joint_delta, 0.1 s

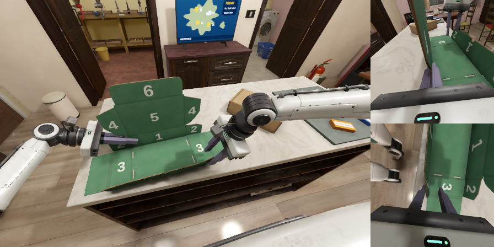R joints 95 62 -108 130 79 -62 -20, 381 -176 902, 17 25 -95, 99 -2 17, 42. L joints 40 36 -37 75 111 -74 -79, 520 100 909, 1 -91 -42, -100 -1 0, 3. Torso joints 376. Base. Head -14 46. Camera 148 -20 1347, 68 -17 -72, -25 -97 0

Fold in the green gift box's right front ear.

R502450509455507474551499 L504498499495500494494497 B500500500 E501500
